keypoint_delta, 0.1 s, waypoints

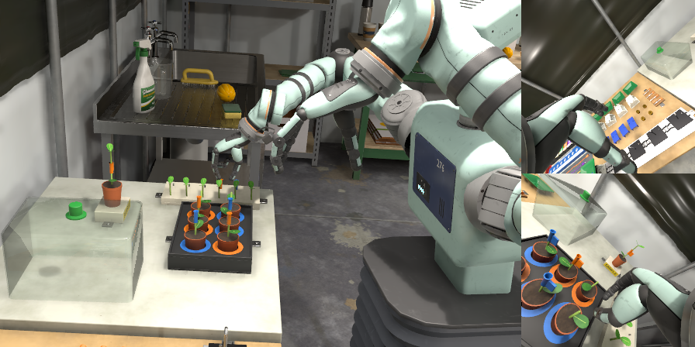R -47 571 1292, -1 100 -4, -100 -1 2, 9, tips 13 25 104, 13 55 106, 5 37 62. L 89 270 669, 0 100 0, 99 0 13, 81, tips 13 10 103, 18 -89 104, 3 -90 105. Base. Camera 704, 3 40 92, 100 -7 0

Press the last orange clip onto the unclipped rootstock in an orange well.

R494517581492499491501499493t500501500i500500500m500500500 L501500500499500500499500499 B500501500
